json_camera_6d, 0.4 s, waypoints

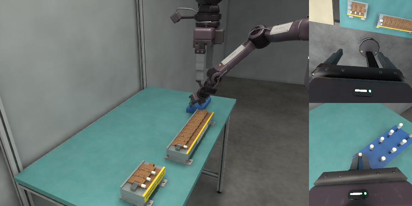R 233 2 1510, -33 40 85, 87 -22 44, 10. L 146 -96 703, 4 91 41, 40 -39 83, 110. Base. Camera 684, -3 -91 -41
{"right": {"position": [0.233, 0.002, 1.510], "rotation": [-0.365, -0.887, 0.281, 0.872, -0.221, 0.437], "gripper": 0.010}, "left": {"position": [0.146, -0.096, 0.703], "rotation": [-0.916, -0.133, 0.378, 0.399, -0.386, 0.832], "gripper": 0.110}, "base": [0.000, 0.000, 0.000]}

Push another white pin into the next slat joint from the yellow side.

{"right": {"position": [0.232, -0.061, 1.475], "rotation": [-0.338, -0.890, 0.307, 0.885, -0.189, 0.427], "gripper": 0.000}, "left": {"position": [0.146, -0.096, 0.703], "rotation": [-0.916, -0.133, 0.378, 0.399, -0.387, 0.831], "gripper": 0.110}, "base": [0.000, 0.000, 0.000]}
